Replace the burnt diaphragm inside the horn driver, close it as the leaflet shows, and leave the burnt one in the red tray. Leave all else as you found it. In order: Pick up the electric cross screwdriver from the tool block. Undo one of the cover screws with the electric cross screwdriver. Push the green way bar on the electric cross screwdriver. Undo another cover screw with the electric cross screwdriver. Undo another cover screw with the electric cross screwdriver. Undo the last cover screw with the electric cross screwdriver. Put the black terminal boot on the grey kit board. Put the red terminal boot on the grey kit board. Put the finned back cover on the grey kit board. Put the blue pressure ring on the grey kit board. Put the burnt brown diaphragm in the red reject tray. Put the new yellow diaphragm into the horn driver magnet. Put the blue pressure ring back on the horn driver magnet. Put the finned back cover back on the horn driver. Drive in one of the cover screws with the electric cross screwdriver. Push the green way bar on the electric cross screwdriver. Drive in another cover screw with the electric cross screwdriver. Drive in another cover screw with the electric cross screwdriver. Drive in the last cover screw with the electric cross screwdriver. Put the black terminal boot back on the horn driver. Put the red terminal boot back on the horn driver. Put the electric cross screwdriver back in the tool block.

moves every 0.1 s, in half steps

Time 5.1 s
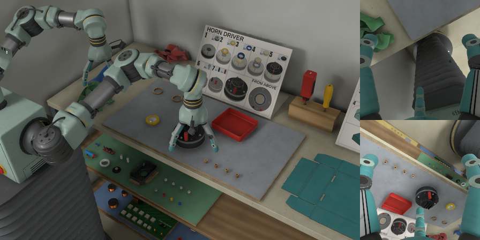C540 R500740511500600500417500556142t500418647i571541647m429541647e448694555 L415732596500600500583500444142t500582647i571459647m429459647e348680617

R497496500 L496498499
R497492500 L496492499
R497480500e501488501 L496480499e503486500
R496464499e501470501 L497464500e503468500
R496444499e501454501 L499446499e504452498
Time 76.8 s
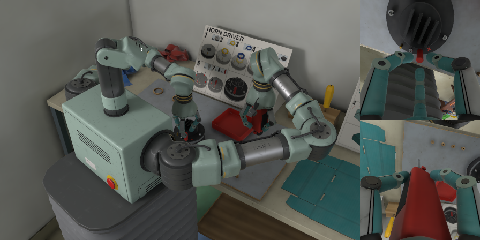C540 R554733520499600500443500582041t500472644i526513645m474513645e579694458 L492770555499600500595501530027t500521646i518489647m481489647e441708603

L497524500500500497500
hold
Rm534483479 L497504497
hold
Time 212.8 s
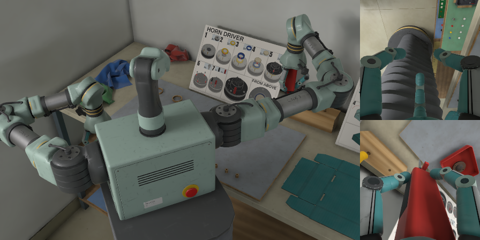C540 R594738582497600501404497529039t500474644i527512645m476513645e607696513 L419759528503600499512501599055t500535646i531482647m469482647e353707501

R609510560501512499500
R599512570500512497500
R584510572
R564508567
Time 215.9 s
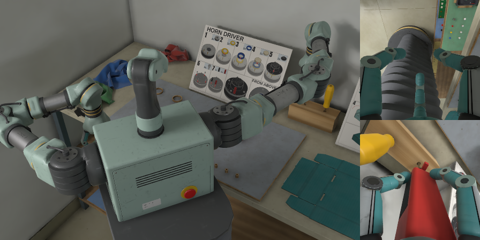C540 R615757600498600501406498535039t500474644i527512645m476512645e597700532 L418759528503600499512501599055t500535646i531482647m469482647e353707501

R503540500
R498514493
R494500492
R496496493
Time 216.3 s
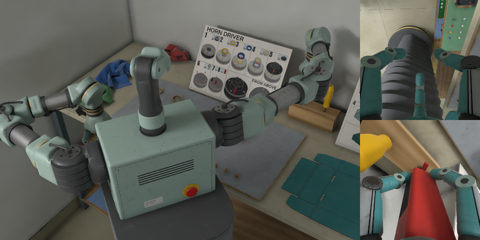C540 R615761600498600501406498535039t500474644i527512645m475511645e598702531 L419759528503600499513501599055t500535646i531482647m469482647e353707501

hold
hold
R497500497t500517492i473486486m526488486
R498498496t500506498i490495497m510496497
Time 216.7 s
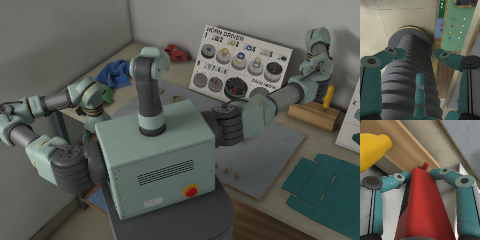C540 R615762600498600501406498535039t500474644i527512645m475512645e597702531 L419759528503600499512501599055t500535646i531482647m469482647e353707501

Rt500499500i500501500m499500500
Rt500498500i501501500m498501500
Rt500497500i502501500m498501500
Rt500497500i502501500m498502500
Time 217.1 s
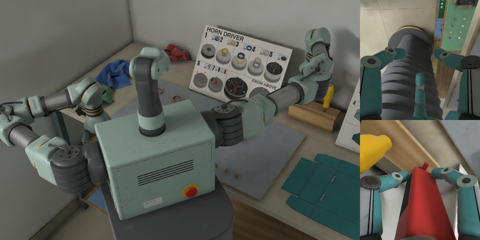C540 R616762600498600501406498535046t500470645i530513646m472513646e597702531 L419759528503600499512501599055t500535646i531482647m469482647e353707501

Rt500498500
Ri501501500m498501500
Rt500497501i501503500m497503500
Rt500496501i501504500
R497496497t500496502m498503501
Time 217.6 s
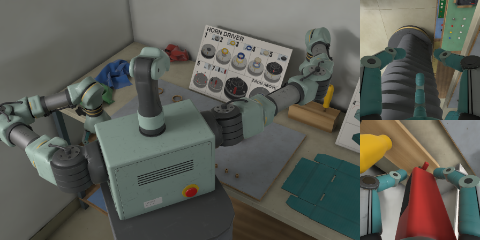C540 R616762600498600501406498535054t500466645i531517646m469516646e597702531 L419759528503600499512501599055t500535646i531482647m469482647e353707501

R496492499t500497501m499502501
R494486497
R494474497t500499500
R497462497t500499500
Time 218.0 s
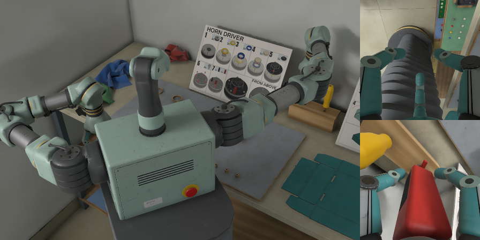C540 R615759600498600501406498535057t500464646i532518646m468518647e597701531 L419759528503600499513501599055t500535646i531482647m469482647e353707501

R498442496
R498422496i500501500
R498400496
R496388496
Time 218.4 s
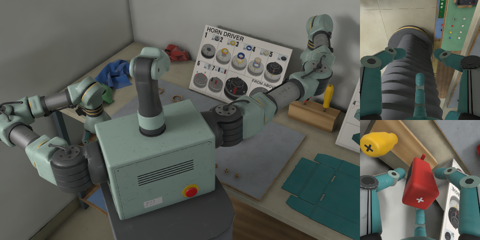C540 R615746600498600501406498535057t500463646i532518646m468518647e597698532 L419759528503600499513501599055t500535646i531482647m469482647e353707501

R490384487
R477394475
R461424451
R443458432
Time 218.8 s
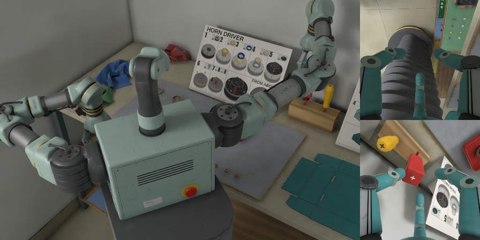C540 R611730596498600501406498535057t500463646i532519646m468518647e598692530 L419759528503600499512501599055t500535646i531482647m469482647e353707501

R439482425
R443494429
R455498446
R465498461
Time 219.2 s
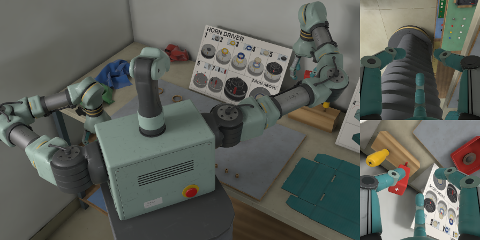C540 R602729585498600501406498535057t500463646i532519646m468518647e605695519 L419759528503600499513501599055t500535646i531482647m469482647e353707501

R478498476
hold
hold
hold
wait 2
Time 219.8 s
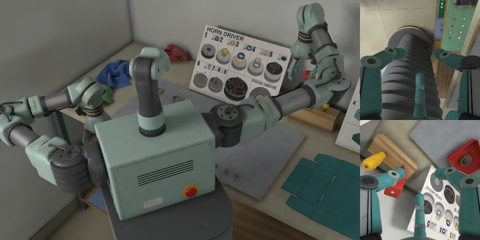C540 R600729583498600501406498535057t500463646i532519646m468518647e606695516 L419759528503600499513501599055t500535646i531482647m469482647e353707501

hold
R501496499
hold
hold
hold
